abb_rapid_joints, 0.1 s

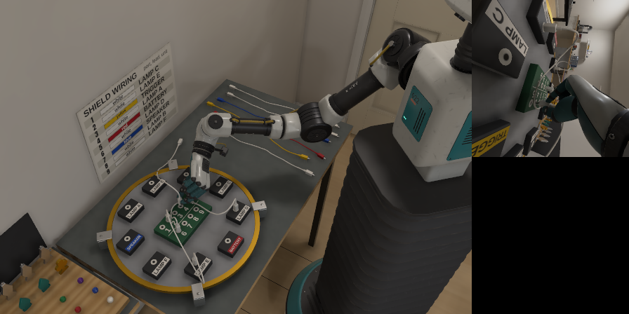R joints 31 12 70 66 -72 -132, 627 -175 96, 77 22 -59, -27 96 1, 1, tips 17 35 125, 17 57 126, 6 45 62, -10 43 56, -22 42 51. Torso joints 433. Base. Camera 661 668 1142, -16 -67 -72, -97 23 0
MoveAbsJ [31.1,12.1,69.9,66.2,-72.3,-132.2], vmax, fine, tool0;
g_MoveTo 0.7;
Set_thumb [16.9,35.4,124.7];
Set_index [16.8,57.2,126.0];
Set_middle [6.5,45.0,62.1];
Set_ring [-9.8,43.2,56.1];
Set_little [-21.8,41.5,50.5];
Set_torso [433.5];
Set_base [0.0,0.0,0.0];

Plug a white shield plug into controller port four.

MoveAbsJ [31.2,12.1,68.4,66.6,-71.8,-133.5], vmax, fine, tool0;
g_MoveTo 0.0;
Set_thumb [18.1,48.0,120.6];
Set_index [18.0,43.9,121.0];
Set_middle [6.5,45.0,61.9];
Set_ring [-10.0,42.6,56.0];
Set_little [-21.2,40.9,51.1];
Set_base [-0.1,0.0,0.0];
